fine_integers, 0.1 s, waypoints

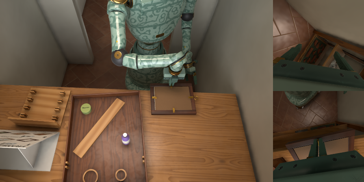R 500 -95 838, 0 1 -100, 39 92 1, 5. L 371 202 501, 65 1 -76, 76 2 65, 110. Base. Camera 996 -515 1800, -47 19 -86, 39 92 -1
50043,-9490,83785,-6297,-30734,-121,536,37109,20246,50150,17928,18289,6693,11000,0,0,0

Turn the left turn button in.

50203,-9667,83730,-6350,-30697,-65,36,37167,20185,50078,17864,18359,6772,11000,-10,1,0
